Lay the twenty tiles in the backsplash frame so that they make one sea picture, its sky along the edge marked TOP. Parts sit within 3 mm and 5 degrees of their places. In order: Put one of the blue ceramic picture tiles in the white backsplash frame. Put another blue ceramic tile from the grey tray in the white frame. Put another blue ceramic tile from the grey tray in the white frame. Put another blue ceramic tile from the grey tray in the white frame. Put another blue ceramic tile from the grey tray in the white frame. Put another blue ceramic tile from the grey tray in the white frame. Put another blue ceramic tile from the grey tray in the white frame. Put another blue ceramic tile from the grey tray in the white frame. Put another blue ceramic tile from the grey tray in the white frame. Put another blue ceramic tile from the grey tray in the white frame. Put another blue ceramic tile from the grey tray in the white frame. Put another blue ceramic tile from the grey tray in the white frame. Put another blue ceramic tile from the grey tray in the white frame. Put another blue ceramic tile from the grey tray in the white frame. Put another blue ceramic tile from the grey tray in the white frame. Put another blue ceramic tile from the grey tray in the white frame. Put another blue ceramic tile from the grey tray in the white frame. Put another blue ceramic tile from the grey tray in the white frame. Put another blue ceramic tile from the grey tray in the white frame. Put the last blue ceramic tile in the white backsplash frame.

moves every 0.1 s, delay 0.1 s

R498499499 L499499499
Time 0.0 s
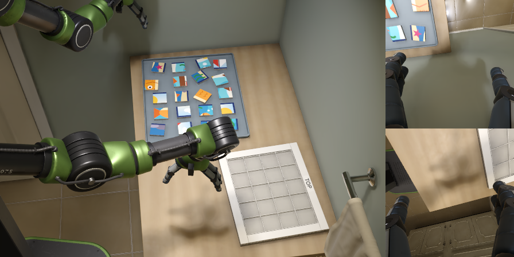C552 R496812448500600500599500489126t500425646i512574647m488574647e436733412 L437811615500600500401500512126t500575645i512426647m488426647e409753539

hold
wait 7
R499498499501500499500t500501500i500499500m500499500 L500499498
R506498501503499495500t500509500i500491500m500491500 L505499496501501499500
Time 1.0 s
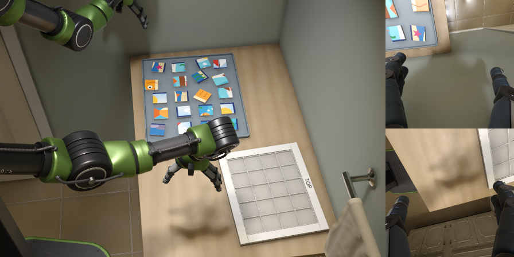C552 R496812448500600500599500489126t500425646i512574647m488574647e436733412 L437811615500600500401500512126t500575645i512426647m488426647e409753539

R514497502505498491500t500512500i500488500m500488500 L515500491501502499500
R522496499510491486500t500511500i500489500m500489500 L542502476502505496500
R529494495514484482500t500510499i500490499m500490499 L571505457504508494500
R535492489517474478500t500511500i500489500m500489500 L599509429505512490500
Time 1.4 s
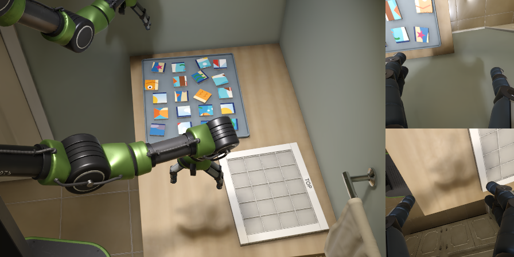C552 R499811449507600505599493491108t500436646i512562647m488562647e435735411 L442811613501600501401501514126t500575645i512426647m488426647e410753538

R540490484518466473500t500511500i500489500m500489500 L614512405506514488500
R538489479517459471500t500512500i500488500m500488500 L611514384505514485500
R534488474514455470500t500511497i500489496m500489496 L598515371504513483500
R526488470510453471500t500511493i500489492m500489492 L574516365502511482500
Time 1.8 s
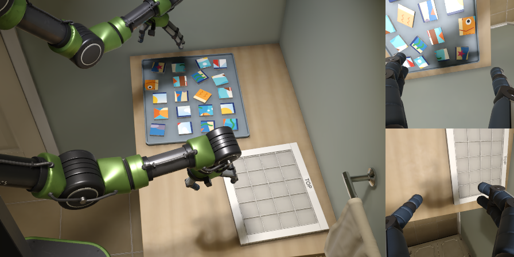C552 R512809445527592528593467518083t500449646i512549647m488549647e432742404 L474815588512599506404510527126t500575645i512426647m488426647e418757524

R519487466505451471500t500509493i500493495m500493495 L551516364500509482500
R512488461501450473500t500509499i500493499m500493499 L524516368498507483500
R507487456496449474500t500502497i500498496m500498496 L502516373496504484500
R503487450491449475500t500506499i500495499m500495499 L478516382495502486500
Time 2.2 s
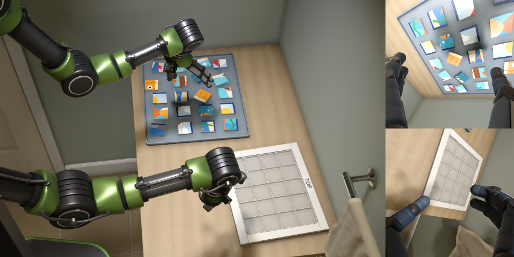C552 R520805436532579552559440555059t500462640i512538641m488538641e428748396 L495820547530595506411526537126t500575645i512426647m488426647e413765505

R499488444487449477500t500516494i500488497m500488497 L458516392493500489500
R497487437482449479500t500501499i500501500m500501500 L436516406492497492500
R495487430478450481500t500507497i500494497m500494497 L417516419491495495500
R493487423473451483500t500491498i500506497m500506497 L396517434491492498500
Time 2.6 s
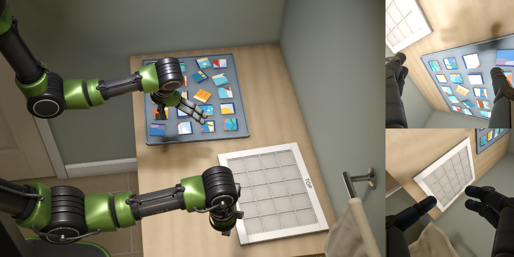C552 R521801420522578558505439579040t500473637i512530639m488530639e424752389 L486825512542591501415539536126t500575645i512426647m488426647e391771493

R491487417469452486500t500500498i500500499m500500499 L379516447491490503500
R489486410465454490500t500492499i500506500m500506500 L359516461492488508500
R487487407462456494500t500495499i500503499m500503499 L347515473493486513500
R487488412463462497500 L347513484495485517500
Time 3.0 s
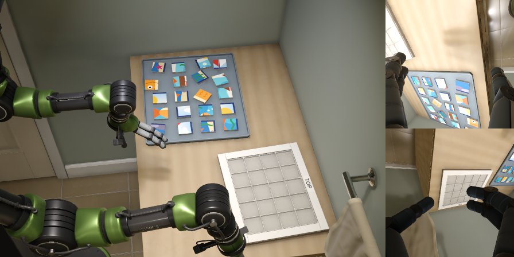C552 R518797395509591540453468582047t500468635i512533637m488533637e420755383 L452831493542591497412541524126t500575645i512426647m488426647e357769491

R487490423467469500500 L359510492497486518500
R490493444476478501500 L393506497499489515500
R493496464484487502500 L429504500499493511500
R496498481491493501500 L462502501
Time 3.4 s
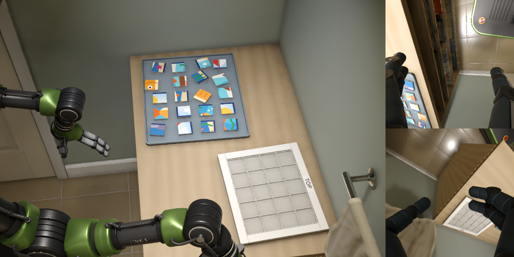C552 R514794369502600508425496566054t500463634i512535636m488535636e416758379 L408834490527596498404527510126t500575645i512426647m488426647e326756494

hold
hold
L497500500500500501500
hold
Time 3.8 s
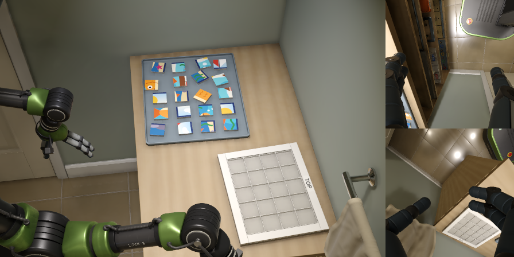C552 R514794364500600500421500562055t500463634i512535636m488535636e415758379 L398835490521598499403522506126t500575645i512426647m488426647e321752494

hold
hold
hold
hold
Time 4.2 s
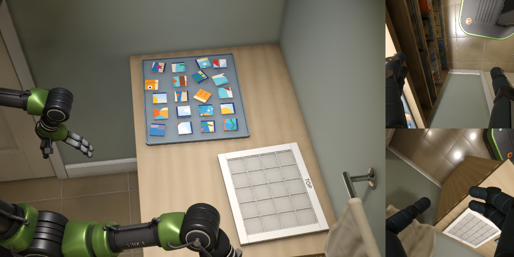C552 R513794364500600500421500562055t500463634i512535636m488535636e415758379 L398835490521598499402521506126t500575645i512426647m488426647e321752494

R499499500
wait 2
B501500502
B502502508
B504504517
B506507526
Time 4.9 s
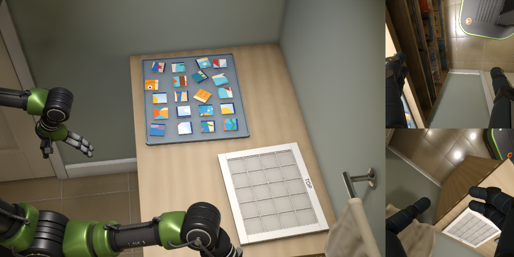C552 R514794366500600500421500561055t500463634i512535636m488535636e416758380 L398835490521598499402521506126t500575645i512426647m488426647e321752494

B509509534
B511511542
B513513550
R499499501 B515515558
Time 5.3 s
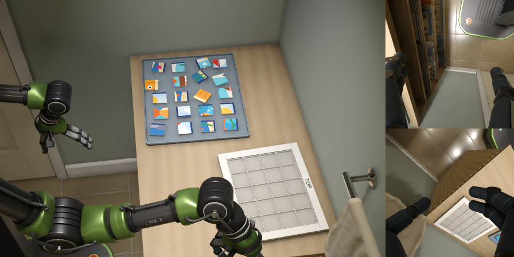C552 R524794385500600500415500553055t500463634i512535636m488535636e425758389 L397835498521598501402521496126t500575645i512426647m488426647e320752494

B516517564
B517518569
B518519574
B519520578
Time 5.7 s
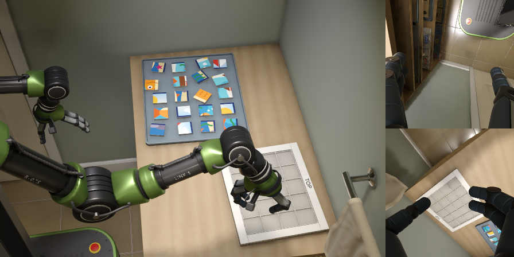C552 R539794424500600500407500537055t500463634i512535636m488535636e440758410 L392835511520598505405521478126t500575645i512426647m488426647e317752493

B520521581
B520522583
B520522584
B520522583
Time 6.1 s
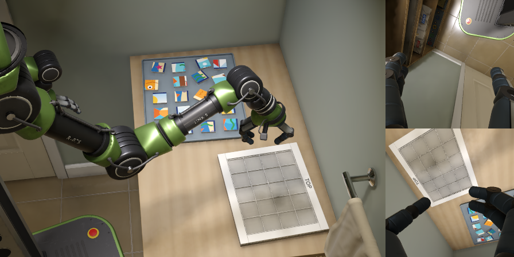C552 R546794476500600500401500514055t500463634i512535636m488535636e454758440 L383835527519598509413521456126t500575645i512426647m488426647e314752492

B520522582
B520522581
B519521578
B518519574
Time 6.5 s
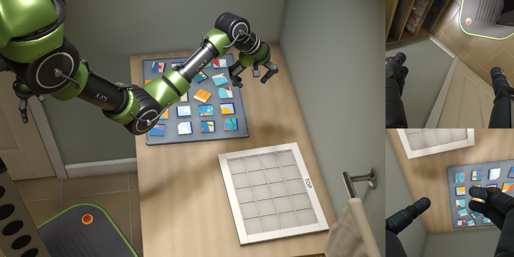C552 R540794531500600500401500489055t500463634i512535636m488535636e459758473 L370835540516598514426521436126t500575645i512426647m488426647e311752489

B517518569
B516516563
B514514557
B512512550
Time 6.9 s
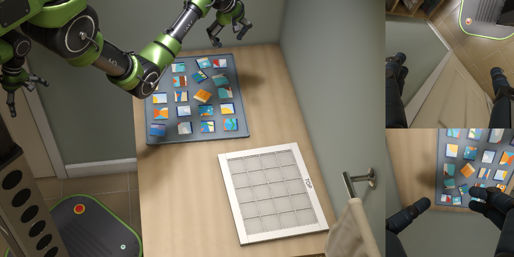C552 R524794575500600500405500469055t500463634i512535636m488535636e458758501 L356835549513598517441521422126t500575645i512426647m488426647e310752487

B511511543
B509509534
B507507525
B504504516
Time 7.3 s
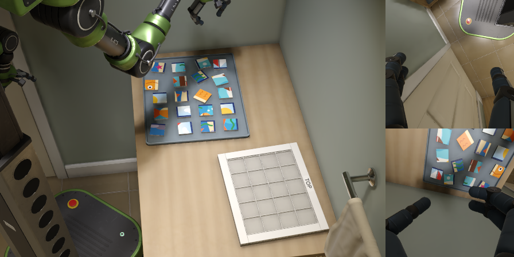C552 R512794598500600500409500458055t500463634i512535636m488535636e454758519 L348835552511598518450521416126t500575645i512426647m488426647e309752485

B502502508
hold
hold
hold
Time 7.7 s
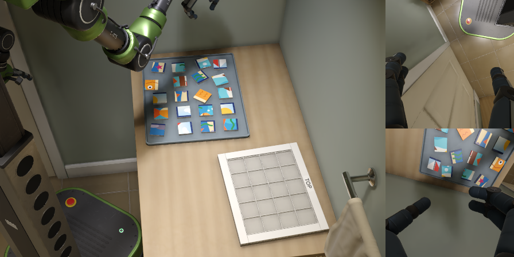C552 R506794606500600500411500454055t500463634i512535636m488535636e453758523 L344835553510598518454521414126t500575645i512426647m488426647e309752485

hold
hold
R499502498500502500500
R499507494500504500500
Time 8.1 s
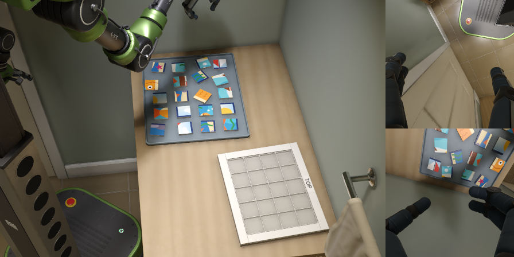C552 R507794606500600500411500454055t500463634i512535636m488535636e453758523 L345835553510598518454521414126t500575645i512426647m488426647e309752485

R499521484500511500500
R499536475500518500500
R499555464500527500500
R499567456500534500500
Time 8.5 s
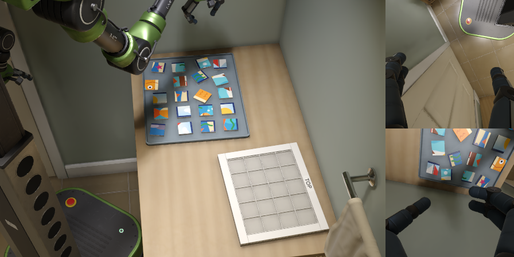C552 R507799603500600500407500462055t500463634i512535636m488535636e452760520 L345835553510598518454521414126t500575645i512426647m488426647e309752485

R498576451500539500500
R498580448500541499500
R498581447500542499500
R499580448499541499500
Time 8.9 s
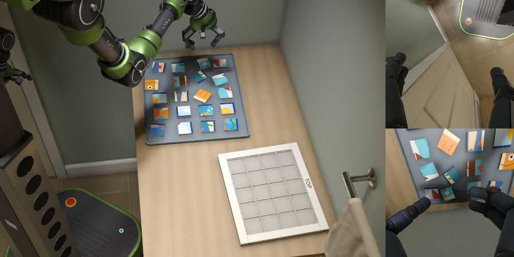C552 R506821589499600500400499500055t500463634i512535636m488535636e448764512 L345835553510598518454521414126t500575645i512426647m488426647e309752485

R499572453500537499500
R499562459500532500500
R499544470500523500500
R499527480500515500500
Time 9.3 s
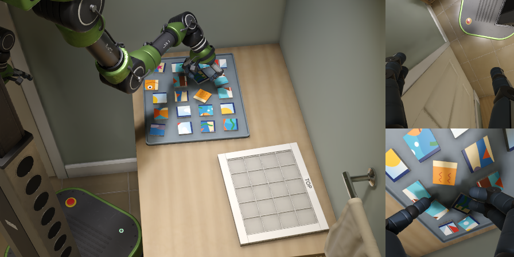C552 R506842576500600500407500536055t500463634i512535636m488535636e448765509 L345835553510598518454521414126t500575645i512426647m488426647e309752485

R499513490
hold
R499502498
hold
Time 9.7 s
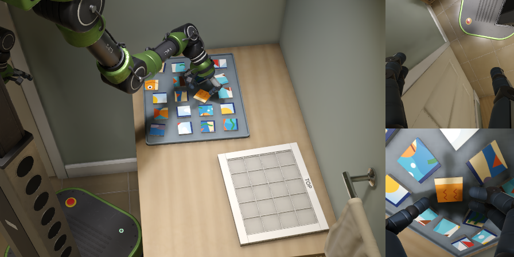C552 R506852569500600500414500551055t500463634i512535636m488535636e449765509 L345835553510598518454521414126t500575645i512426647m488426647e309752485

hold
hold
R500511500500502500500
R500521501499503500500
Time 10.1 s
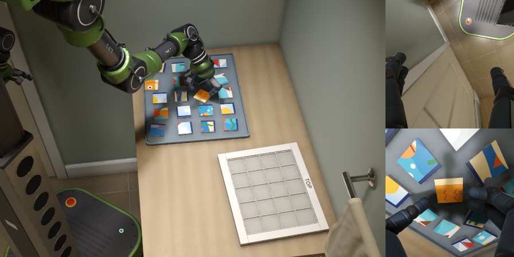C552 R506852569500600500414500552055t500463634i512535636m488535636e449765509 L345835553510598518454521414126t500575645i512426647m488426647e309752485

R500524501
R500520501
R499514500
R499509499
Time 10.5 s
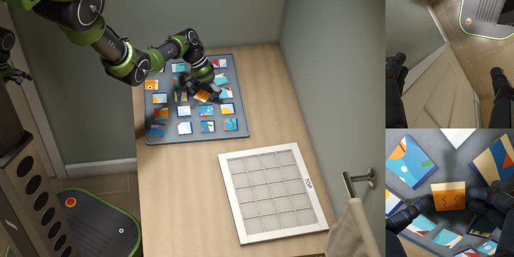C552 R506859570500600499416500554055t500463634i512535636m488535636e451763514 L345835553510598518454521414126t500575645i512426647m488426647e309752485

R499506499
R500504499
hold
hold
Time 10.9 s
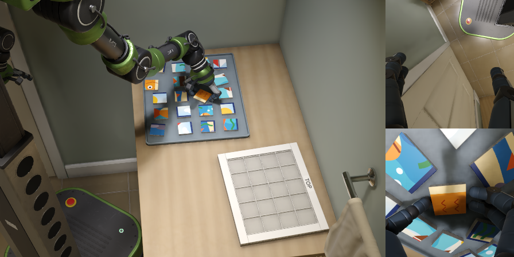C552 R506861570500600499416500554055t500463634i512535635m488535635e452762515 L345835553510598519454521414126t500575645i512426647m488426647e309752485

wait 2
R500500499m500501500
R500497499t500505495i500496495m500496495
Rt500512495i500488495m500488495
Rt500512496m500488496
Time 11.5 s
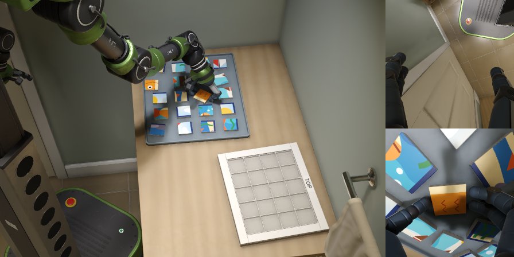C552 R506861569500600499416500554053t500464633i512534634m488535634e452762515 L345835553510598518454521414126t500575645i512426647m488426647e309752485

Rt500510499i500490499m500490499
Rt500498499i500502499m500502499
Rt500500498i500500498m500500498
Rt500501498
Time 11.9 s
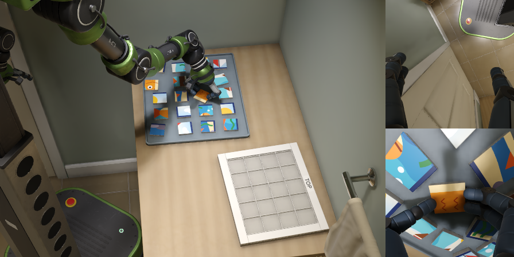C552 R506860570500600499416500554037t500472630i512527632m488527632e452762515 L345835553510598518454521414126t500575645i512426647m488426647e309752485

Rt500507498i500494499m500494499
Ri500494499m500494499
hold
hold
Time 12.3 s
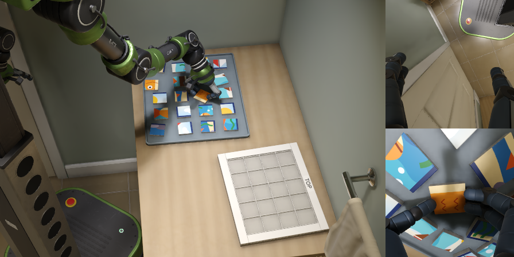C552 R506860569500600499416500554037t500472629i512527631m488527631e452762515 L345835553510598518454521414126t500575645i512426647m488426647e309752485

R500495499
R501489497
R504481490501502500500
R509475478501505500500
R517473459500510500500
